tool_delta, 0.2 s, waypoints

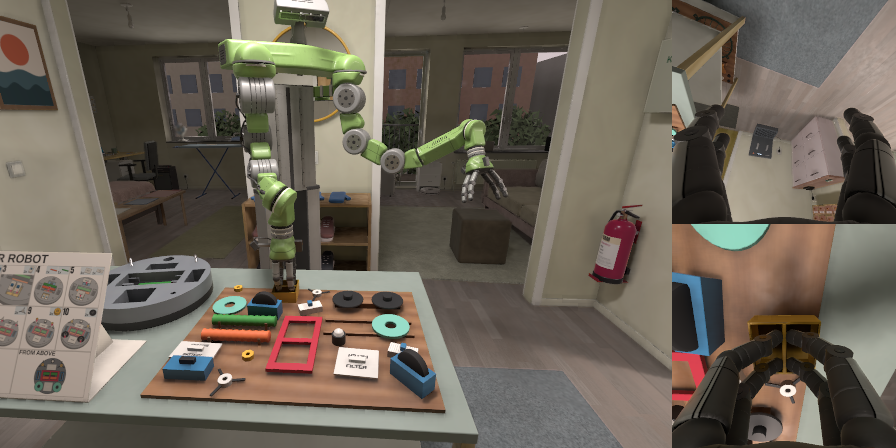R -151 458 842, 0 100 0, -1 0 100, 2, tips 18 -8 147, 18 10 147, -18 9 148, -18 -9 148. L 535 285 1159, 13 90 -42, 96 0 29, 126, tips 18 74 147, 18 -74 147, -18 -74 147, -18 74 147. Base. Camera 506, 0 31 95, 100 1 0

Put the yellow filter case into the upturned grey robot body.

R500500501500500500498t500519488i500471482m500470481r500529481 L500500500 B500500500
